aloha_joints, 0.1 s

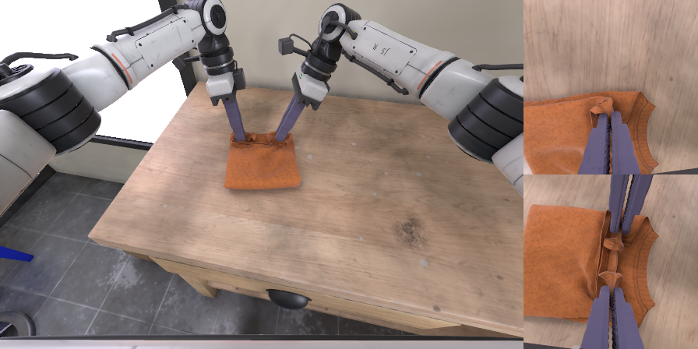R joints 84 13 -79 46 -78 87 -56, 586 -49 199, -13 38 -92, 99 0 -14, 5. L joints 86 6 -79 40 92 -94 -55, 586 58 198, -13 -18 -97, 99 0 -14, 4. Torso joints 350. Base. Head 0 52. Camera 145 0 591, 62 0 -79, 0 -100 0
[1.499, 0.099, -1.377, 0.693, 1.606, -1.648, -0.957, 0.03, 1.465, 0.219, -1.374, 0.797, -1.368, 1.527, -0.976, 0.04, 0.350, 0.000, 0.000, 0.000, 0.001, 0.906]

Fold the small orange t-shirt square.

[1.500, 0.098, -1.377, 0.691, 1.606, -1.649, -0.959, 0.00, 1.466, 0.214, -1.374, 0.788, -1.368, 1.529, -0.981, 0.00, 0.350, 0.000, 0.000, 0.000, 0.002, 0.906]
